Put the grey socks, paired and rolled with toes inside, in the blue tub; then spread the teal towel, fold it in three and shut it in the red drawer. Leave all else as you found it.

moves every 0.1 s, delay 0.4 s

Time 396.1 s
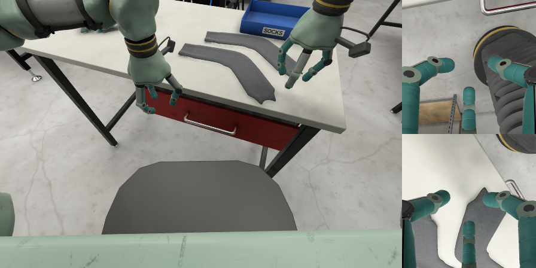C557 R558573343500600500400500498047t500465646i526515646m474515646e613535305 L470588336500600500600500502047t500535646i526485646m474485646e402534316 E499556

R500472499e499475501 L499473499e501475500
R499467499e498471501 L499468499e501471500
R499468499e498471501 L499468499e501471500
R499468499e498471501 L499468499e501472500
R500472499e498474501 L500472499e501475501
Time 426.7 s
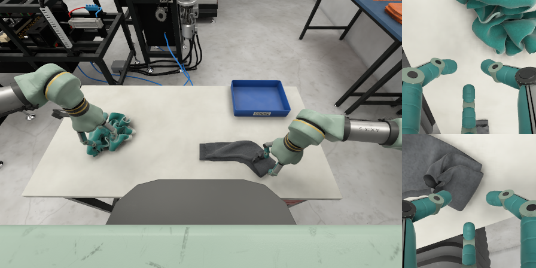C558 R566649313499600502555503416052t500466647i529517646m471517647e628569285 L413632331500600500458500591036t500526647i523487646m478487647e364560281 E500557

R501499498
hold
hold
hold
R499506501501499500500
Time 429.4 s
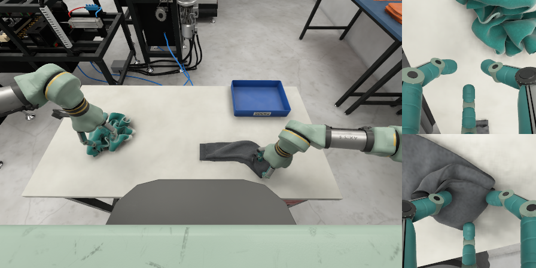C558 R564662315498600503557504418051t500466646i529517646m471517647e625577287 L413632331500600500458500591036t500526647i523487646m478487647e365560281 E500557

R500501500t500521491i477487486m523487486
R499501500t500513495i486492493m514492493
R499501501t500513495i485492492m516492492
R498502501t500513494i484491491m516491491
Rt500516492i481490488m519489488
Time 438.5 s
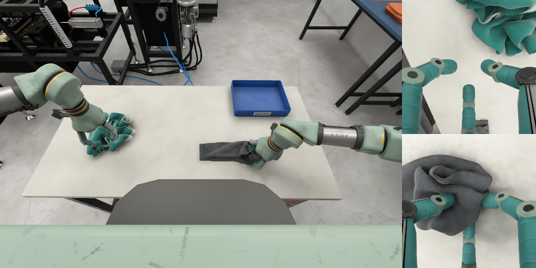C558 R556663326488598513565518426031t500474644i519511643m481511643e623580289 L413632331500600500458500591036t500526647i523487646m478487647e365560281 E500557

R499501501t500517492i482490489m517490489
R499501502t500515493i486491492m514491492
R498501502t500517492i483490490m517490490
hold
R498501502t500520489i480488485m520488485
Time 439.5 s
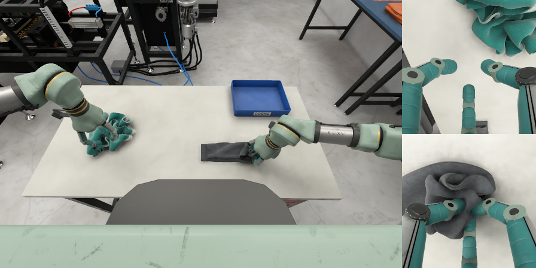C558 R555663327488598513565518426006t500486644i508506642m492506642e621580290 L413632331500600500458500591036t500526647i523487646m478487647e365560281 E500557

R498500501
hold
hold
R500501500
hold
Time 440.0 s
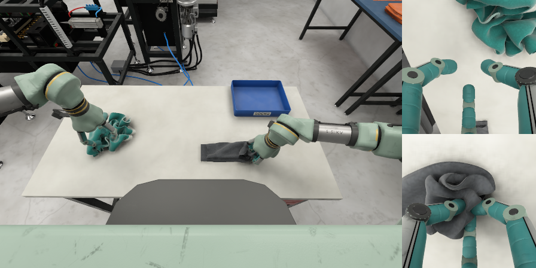C558 R554663328488598513564518426006t500486644i508505642m492506642e621581291 L413632331500600500458500591036t500526647i523487646m478487647e365560281 E500557

hold
R499496500498498497500
R498492502495495494500
R495484505491489489500
R493478507487485485500
R489473508485480481500
R487472508485477478500
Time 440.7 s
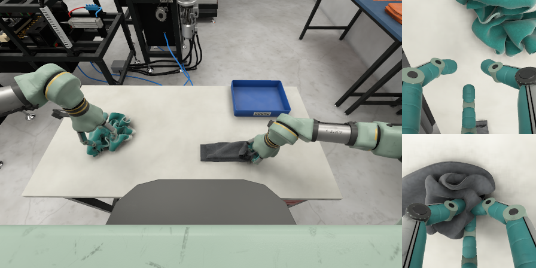C558 R554662328489599513565517426006t500486644i508505642m492506642e620580292 L413632331500600500458500591036t500526647i523487646m478487647e365560281 E500557

R485474508487473477500
R483477509489472478500
R482480509490471478500
R480483508491471478500
R477489507492472478500
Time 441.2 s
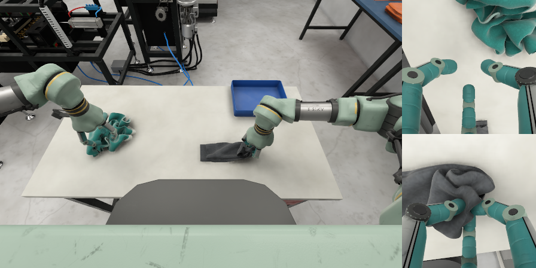C558 R552656330505600498578495438006t500486644i508505642m492505642e608572307 L413632331500600500458500591036t500526647i523487646m478487647e365560281 E500557

R473495506494474478500
R469503504496478478500
R467510502498482480500
R468515500499486485500t500521488
R471518499499490490500
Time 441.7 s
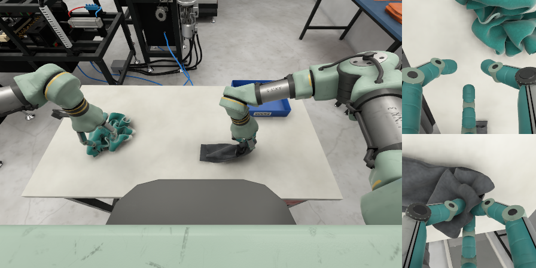C558 R545648334541591492588459478006t500487644i507505642m491505642e582561323 L413632331500600500458500591036t500526647i523487646m478487647e365560280 E500557

R476517499500493495500
R481515499500495498500t500520488
R487510499t500512493i487491490m515491490
R492506499t500497500i503500500m499501500
Rt500487502i516507504m486508504
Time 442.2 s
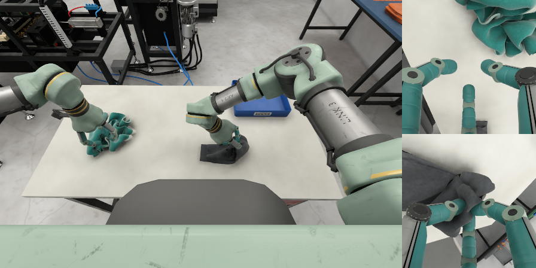C558 R533651335563578502578437502005t500487644i507506642m491505642e552563327 L413632331500600500458500591036t500526647i523487646m478487647e365560280 E500557

R499500499t500485502i518509504m484510504
Rt500487502i516509504m484509504
R500497499t500495501i507504502m493504501
R497493499m498501500
R495487498500500502500t500502500i499500500m501499500
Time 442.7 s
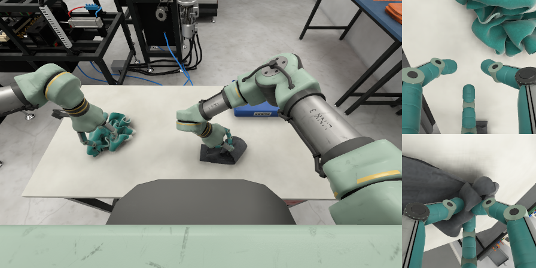C558 R528656336564576504576436505009t500484645i509506642m490506643e544567326 L413632331500600500458500591036t500526647i523487646m478487647e365560281 E500557

R497481499500501507500
R503475499500502514500t500501500
R513473499499502523500
R522473499499503530500t500496500i503501500m497502500e590485496
R527477499500505532500t500490500i509504500m491505500e600493487
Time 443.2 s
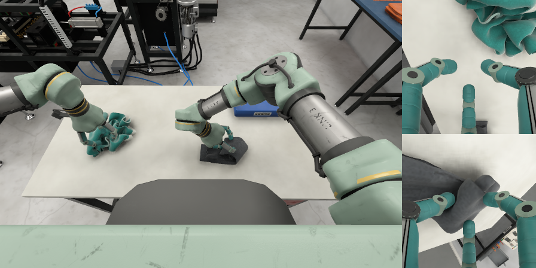C558 R526654336564577504577436505042t500471647i525515647m475515647e544566326 L413632331500600500458500591036t500526647i523487646m478487647e365560281 E500557

R529483499501507531500i508504500e597503478
R528490497501509528500
R526496496501510525500
R525499496502510523500
R526501496502510521500
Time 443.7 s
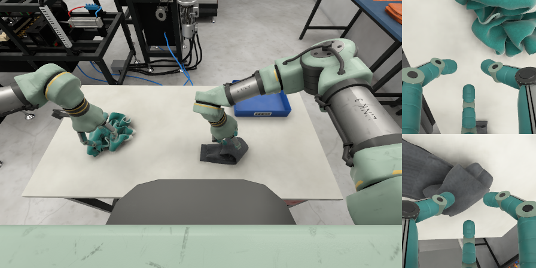C558 R530646335538592502592461503047t500468647i527516647m473516647e570559326 L414632331500600500458500591036t500526647i523487646m478487647e365560281 E500557

R526501496502510521500
R525501496502510519500
R520501496502508516500
R515500497502506512500
R509500498501504507500
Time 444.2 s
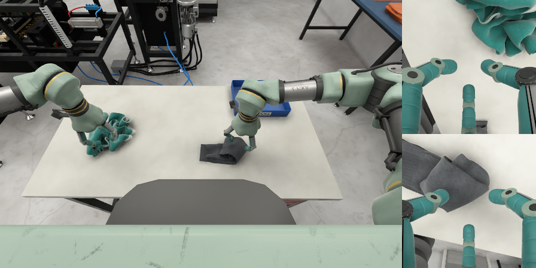C558 R538644335507600501599493491060t500462647i533519647m467519647e601563314 L413632331500600500458500591036t500526647i523487646m478487647e365560280 E500557

hold
hold
hold
hold
hold
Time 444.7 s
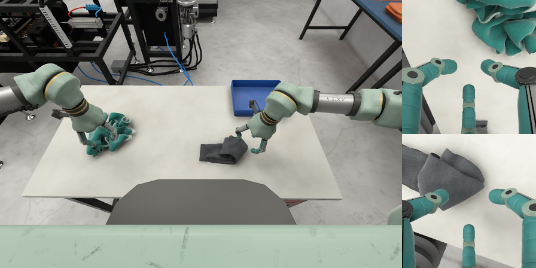C558 R546644334484599505596517479060t500462647i533519647m467519647e616568301 L413631331500600500458500591036t500526647i523487646m478487647e364560281 E500557

R500504498500502500500
R499510497500505500500
R498520497500510500500
R496529496500514501500
R496535496500516501500
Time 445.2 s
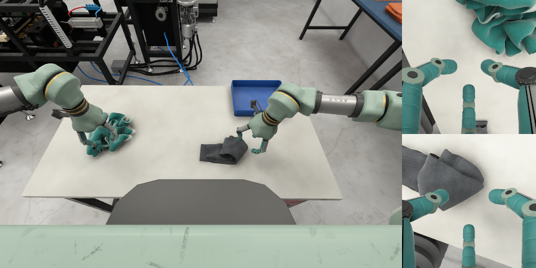C558 R546645334483598504596518478060t500462647i533519647m467519647e617568300 L413632331500600500458500591036t500526647i523487646m478487647e365560281 E500557

R496536496500517500500
R497530496500515500500
R497523497500511500500
R499513498500507500500
R500506498
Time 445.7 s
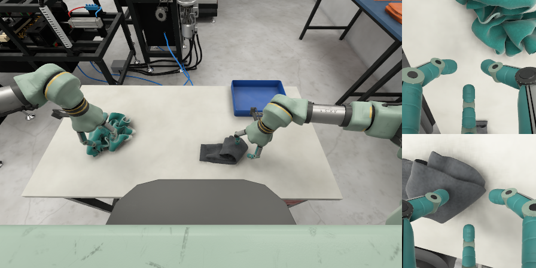C558 R545655333483598507591518464060t500462647i533519647m467519647e615574299 L413632331500600500458500591036t500526647i523487646m478487647e365560281 E500557

hold
hold
hold
hold
R501501499
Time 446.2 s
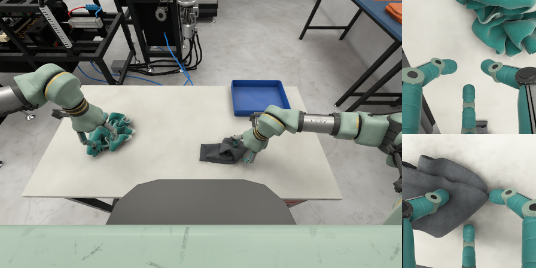C558 R544662333484598509586518452060t500462647i533519647m467519647e613581299 L413632331500600500458500591036t500526647i523487646m478487647e365560281 E500557

R501502499i499500500m501500500
R500502499t500506499i492496498m508496498
R499501500t500503500i497498500m504498500
Rt500505500i497498500m503498500
R499500500t500509498i489494497m511494497
R499501500t500520493i476486489m524486489
R499501500t500528488i468481481m532481481
R499501500t500524490i475485484m525485484
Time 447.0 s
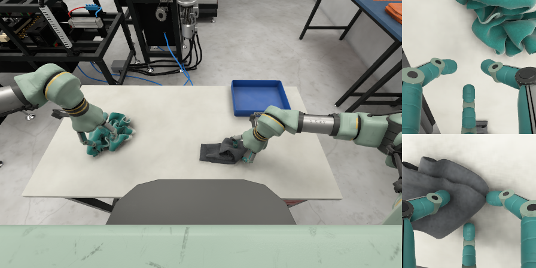C558 R544662333484598509586518452053t500464646i529517646m470517646e613581299 L413632331500600500458500591036t500526647i523487646m478487647e365560281 E500557

R499501500t500516494i484491491m515491492
R498500500t500513496i486493494m514493494
Rt500513495i485492492
R498501500t500516493i483490490m517491490
R498502500t500515494i485492493m515492493
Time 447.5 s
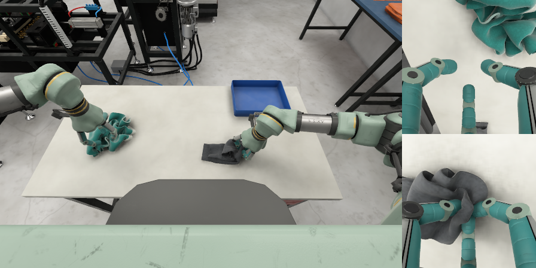C558 R543662333484598509586518452006t500484640i508504637m492503637e613582299 L413632331500600500458500591036t500526647i523487646m478487647e365560281 E500557

R498502500t500510497i490495497m509496497
R498501500t500510496i489493495m511494495
R498501500t500518490i480488486m520489486
R498501500t500519489i479487483m522487484
R498501500t500520488i478486482m522487483
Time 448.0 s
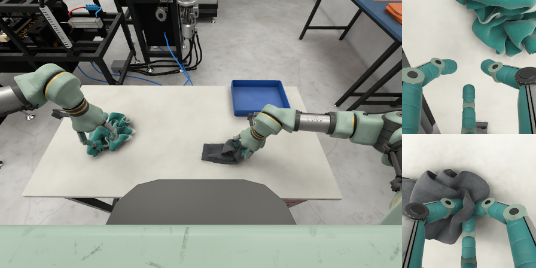C558 R542662334484598509586518452005t500485643i507504640m492504640e612582300 L413632331500600500458500591036t500526647i523487646m478487647e365560281 E500557

R498501500t500520488i477486482m523487483
R498501500
R498501500
hold
hold
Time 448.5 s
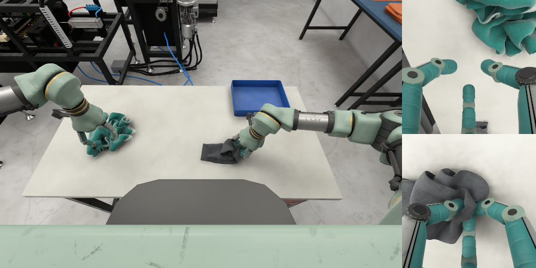C558 R541662334484598509586518452005t500486644i507505642m492504642e611582301 L413632331500600500458500591036t500526647i523487646m478487647e365560281 E500557

hold
R499497499499496498500
R498495500499491495500
R496490500497484490500
R494486501496478486500m523487482
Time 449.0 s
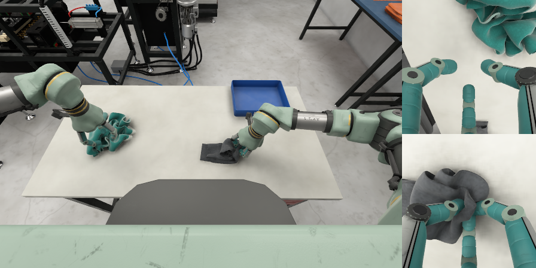C558 R540662335484598509586518452005t500486644i507505642m492504642e610582301 L413632331500600500458500591036t500526647i523487646m478487647e365560281 E500557

R491480501495473482500
R488477501495472479500
R483474500495474475500
R477474498496478471500
R471475498497483468500t500521488
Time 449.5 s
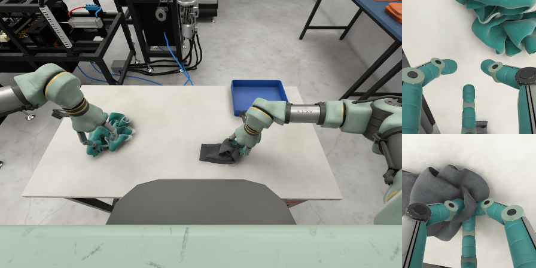C558 R539660335492600505593510464005t500486644i507505642m492504642e606578306 L413632331500600500458500591036t500526647i523487646m478487647e365560281 E500557

R466478497499486466500
R463486496500490468500
R462495495501493471500
R463504494501496476500m524486481
R464511494501498482500
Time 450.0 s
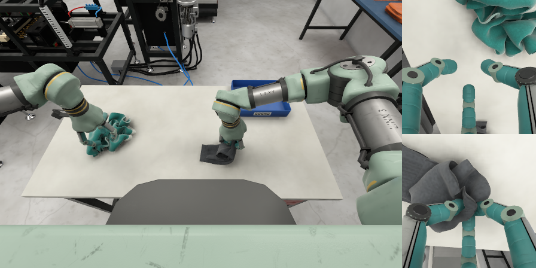C558 R532650335530596500596470500004t500487644i506505643m492504643e581565323 L413632331500600500458500591036t500526647i523487646m478487647e365560280 E500557

R468515494501499488500
R472517495
R478516495t500512493i486490489m516491489
R483512496t500497499i503500499m499501499
R490508497t500486502i516508503m486508503
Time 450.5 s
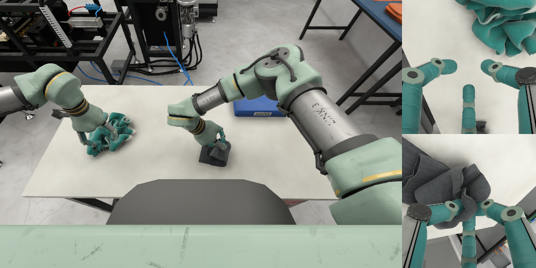C558 R518650333561579504579439507004t500487644i506505643m492505643e543562327 L413632331500600500458500591036t500526647i523487646m478487647e365560281 E500557

Rt500485503i519509504m483510504
R499501499t500487503i518509504m482510504
R500499499t500495501i508504502m492504502
R499497499t500499500i502501500m498501500
R498494499t500501500m501499500
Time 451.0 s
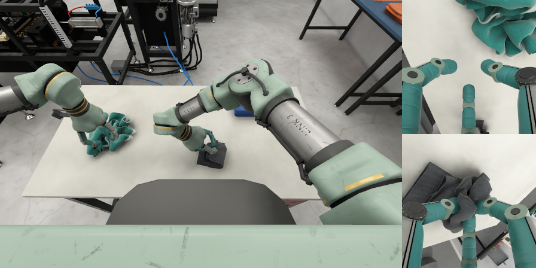C558 R510655332564577505576436507020t500479645i514509644m486509644e529568323 L414632331500600500458500591036t500526647i523487646m478487647e365560281 E500557

R497487499500500502500i499499500
R497481498500500505500t500505499i494497499m506496498
R504475499499500513500t500501500i499500500m501499500
R512473500498500522500e565483514
R523473502498501530500
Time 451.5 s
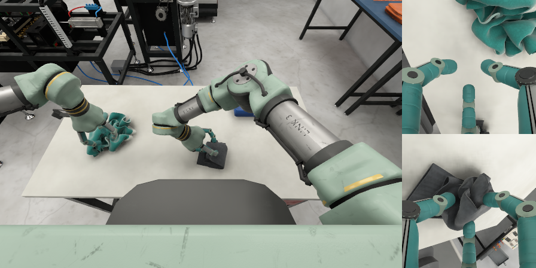C558 R509655332564577505576436507042t500471647i525514646m475515647e529568323 L414632331500600500458500591036t500526647i523487646m478487647e365560281 E500557

R530476503498501534500t500496500i504502500m496503500
R534482503498501533500t500488500i510506500m490506500
R534489503498502530500
R534494503498502527500m493504500
R534497503498502525500
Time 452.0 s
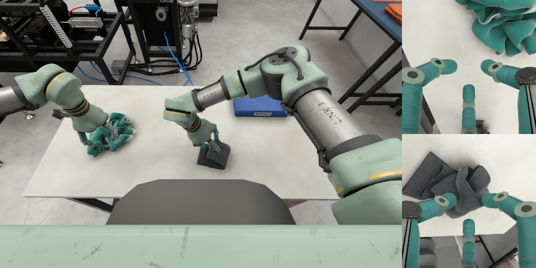C558 R511647332547588504588452508038t500473647i523514646m477513647e546562327 L414632331500600500458500591036t500526647i523487646m478487647e366560281 E500557

R533499503499502524500
R532500503499502523500
R527500502499502519500
R521499502500501514500
R512499501500501508500
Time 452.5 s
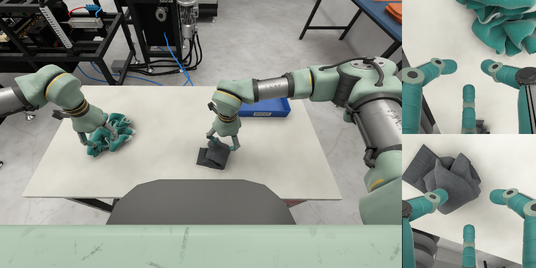C558 R523643334504600500600496506061t500461647i533520646m467519647e584564322 L413632331500600500458500591036t500526647i523487646m478487647e365561280 E500557

hold
hold
hold
hold
hold
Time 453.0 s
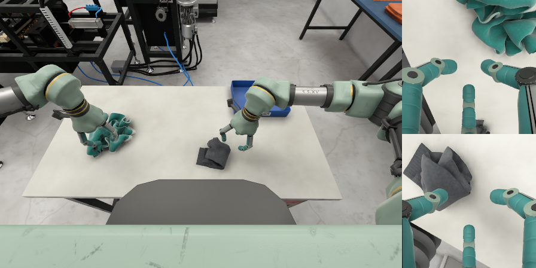C558 R531644335483598499598517504062t500461647i533520646m466519647e604569310 L413632331500600500458500591036t500526647i523487646m478487647e364561281 E500557

R500501496500502500500
R498504493500505500500
R495510489500510500500
R493515485500515500500
R491519482500519500500
R491521481500520501500
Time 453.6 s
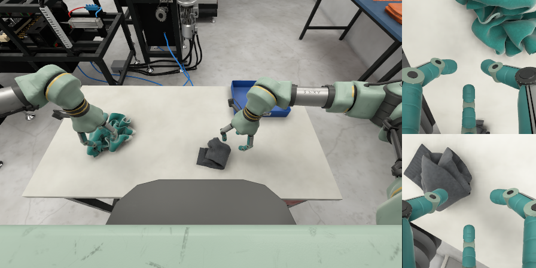C558 R532644335482598500598518503062t500461647i533520646m466519647e606569309 L413632331500600500458500591036t500526647i523487646m478487647e365561281 E500557

R491522481500520501500
R492524482500519500500
R493525485500515500500
R496526490500510500500
R498522494
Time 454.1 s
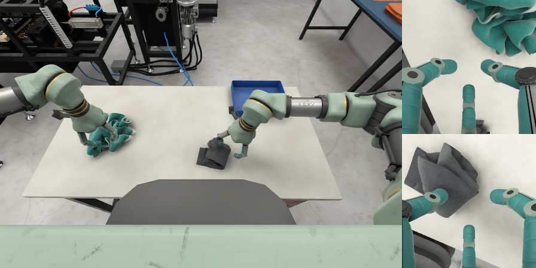C558 R529650330482598503597518484062t500461647i533520646m466519647e605576308 L413632331500600500458500591036t500526647i523487646m478487647e365561281 E500557

R500517497
R500510498501501500500
R501505498
hold
hold
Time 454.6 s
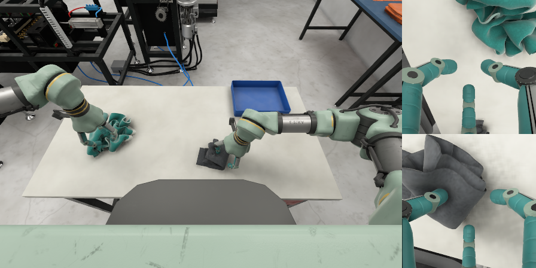C558 R526660326483598506592518466062t500461647i533520646m466519647e602585306 L413632331500600500458500591036t500526647i523487646m478487647e365561281 E500557

hold
Rt500501500
hold
R501501498
R501502498t500503500i498498500m502499500
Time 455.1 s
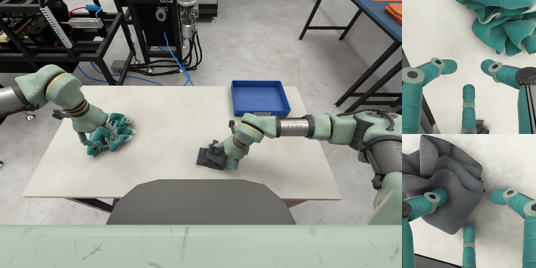C558 R526662326483598507592519465062t500461646i533520646m466519647e602587305 L413632331500600500458500591036t500526647i523487646m478487647e365561281 E500557

R500502498t500506499i492495498m508495498
R500501499t500503500i498498500m503498500
R499501499m500499500
Rt500507499i493496499m508496498
R499501499t500502501i498499501m502499501
R499501499t500503501i497498501m503498501
R499501499t500503501i498499501m501499501
R499501499t500504500i496498500m504498500
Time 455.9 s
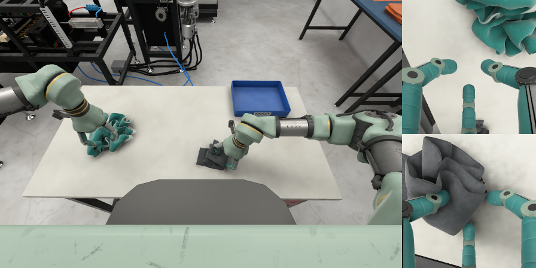C558 R525663326482598507592519465054t500463646i530517646m470517646e602587305 L413632331500600500458500591036t500526647i523487646m478487647e365561281 E500557

R499501499t500505500i496498500m504498500
R499501499t500505500i496497500m504498500
R499502499i496497500m504497500
R499502499t500508500i495497500m505497500
R499501499t500505500i495498500
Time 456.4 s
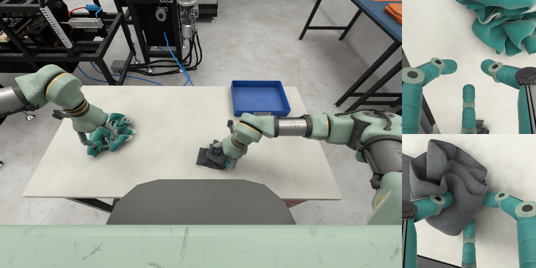C558 R524663326482598507592519465043t500468646i524514647m476514647e601587306 L413632331500600500458500591036t500526647i523487646m478487647e365561281 E500557

R499501499t500505498i493496497m507496497
R499502499t500516493i480488489m520488489
R499502499t500525488i471483480m530483480
R499501499t500524488i473484480m527484480
R499500499i477487483m522487484
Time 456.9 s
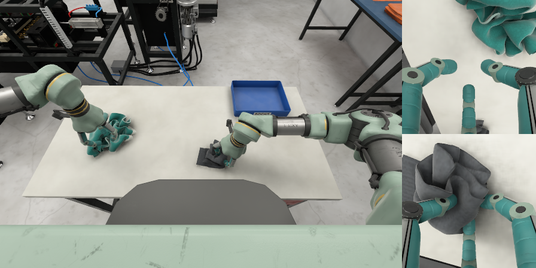C558 R523662326482598507592519465032t500474647i519511647m480512647e600587306 L413632331500600500458500591036t500526647i523487646m478487647e365561281 E500557

R499501499i477487483
R499501499
R499501499
R499501499t500520490
R499501499
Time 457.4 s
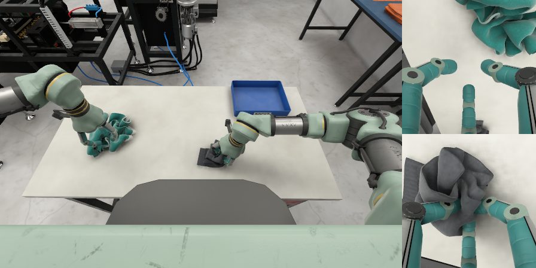C558 R522662327483598507592519465011t500482644i510505642m491505642e599587307 L413632331500600500458500591036t500526647i523487646m478487647e365561281 E500557

R499501499i476486482m522487483
hold
hold
hold
R499496499498498496500m523487483
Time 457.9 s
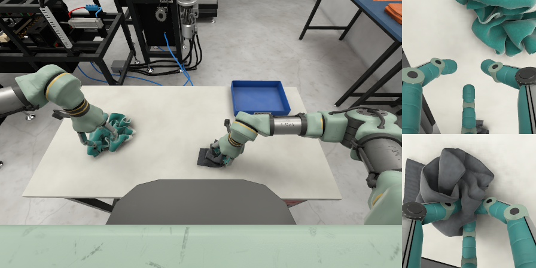C558 R522663327483598507592519465010t500482644i510506643m491505642e598587307 L413632331500600500458500591036t500526647i523487646m478487647e365561281 E500557

R496492499497495492500
R492484499495490484500t500520489
R487476499493487477500
R480469500491487471500
R475467502491490467500
R469468503491494464500
R464473504492497464500i476485481
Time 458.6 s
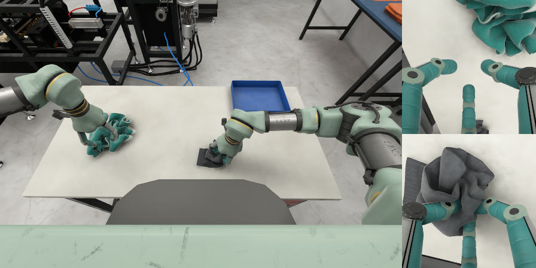C558 R521661327490599504594511468010t500482644i510506643m491505642e593585312 L413632331500600500458500591036t500526647i523487646m478487647e365561281 E500557

R461483505494499466500
R460493505495500470500m523486482
R461504505496500476500
R463510505497500482500
R467515505e433524471
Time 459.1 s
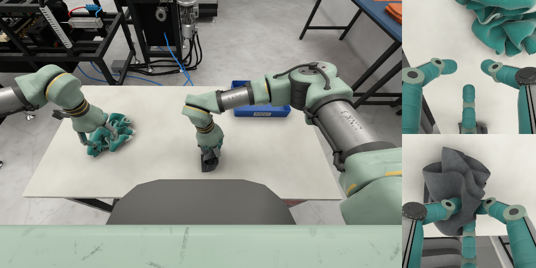C558 R512650327533594492592466482010t500483644i509506643m491505642e558569326 L413632331500600500458500591036t500526647i523487646m478487647e365561280 E500557

R471516504500500495500e450530472
R477514503501499498500t500513494i484490489m515491490e468534475
R484512501t500499500i501500499m499501500e479535478
R492507500500500500500t500490503i514507503m487508504e488527485
R497504499t500489503i516508503m484509504e493517490
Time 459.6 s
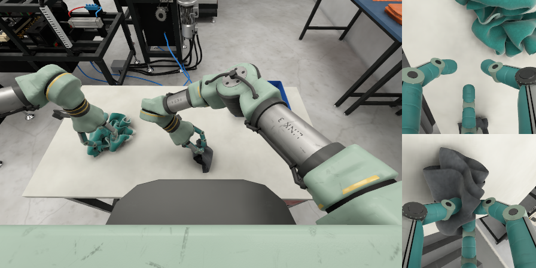C558 R498651330562577487576437486009t500483644i509506643m491505642e520570320 L414632331500600500458500591036t500526647i523487646m478487647e366561281 E500557

Rt500491502i516508503m484509503e496509494
R501499498t500496501i507504501m493504501
R500496498t500499500i501501500m499501500
R499492499t500501500e497501498
R497486500501500503500e503494504
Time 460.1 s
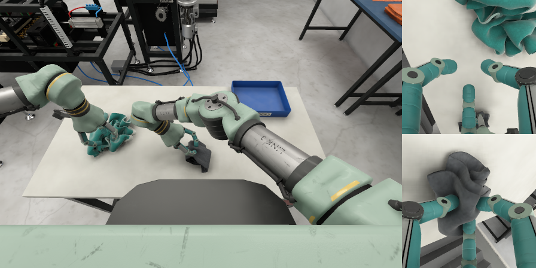C558 R491655331563576487575435486030t500475646i519511646m482511646e512581313 L414632331500600500458500591036t500526647i523487646m478487647e366561281 E500557

R498481500502500506500t500496500i503502500m496502500e514487512
R504477499503500512500t500487500i511506500m489506500e535481523
R510476497504500518500t500480500i518510500m482510500e554480529
R517476496505502523500t500475500i522513500m478513500e571484529
R520476496507507525500t500474500i524514500m476514500e577490523
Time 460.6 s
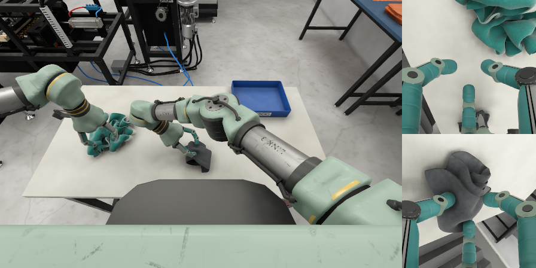C558 R490655331563576487575435486042t500471647i525515647m475515647e513581313 L414632331500600500458500591036t500526647i523487646m478487647e366561281 E500557

R520478496508515524500t500480499i518511499m482510499e574494516
R516482498509525519500t500489499i511506499m489506499e559500508
R512487499508533513500
R508491501508538509500
R507493502507541506500e525508498
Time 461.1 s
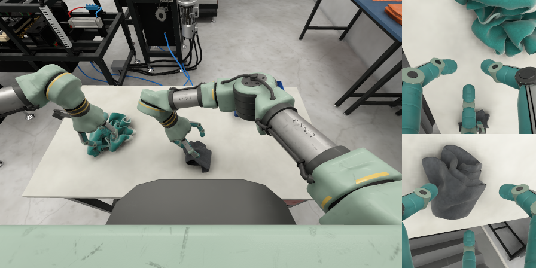C558 R493646331543590491588456481096t500443647i548528647m452528647e535574323 L414632331500600500458500591036t500526647i523487646m478487647e366561281 E500557

R507494502507542505500
R507493502507542505500
R507494502508542505500e521507497
R507493502508542505500e521505497
R507494501508542505500e521503497
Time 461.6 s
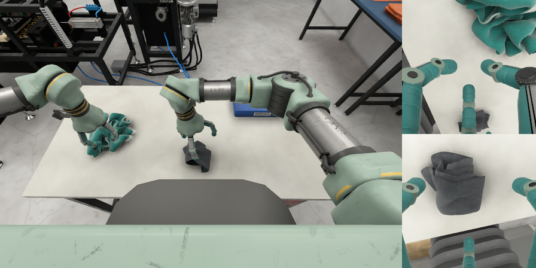C558 R496641331522597491580477445119t500432646i559534646m441534646e553576325 L413632331500600500458500591036t500526647i523487646m478487647e365561281 E500557

R506494501507542505500e519503497
R506494501507541505500e518503497
R505494501506537505500e515505496
R504495501505529504500e511504497
R503496500504520503500e507501498
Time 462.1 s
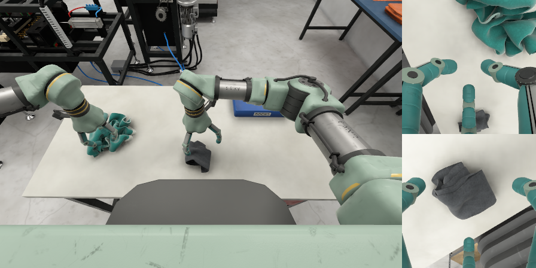C558 R498639332508599493532490406120t500432646i559534646m441534646e563579323 L413632331500600500458500591036t500526647i523487646m478487647e365561281 E500557

R502497499502512501500
R502498499
hold
R501499499
hold
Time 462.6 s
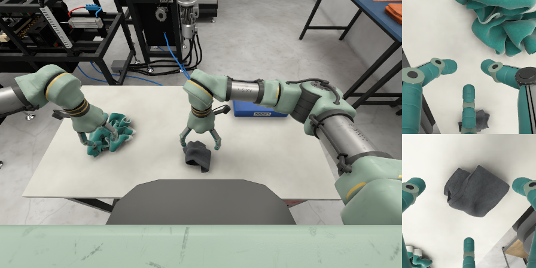C558 R499637333500600498488499401120t500432646i559534646m441534646e569580322 L413632331500600500458500591036t500526647i523487646m478487647e365561281 E500557

hold
hold
hold
R501499498
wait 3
R501502499500499500500t500495500i504503500m496502500
R500507499500497500500t500494500i505503500m495503500
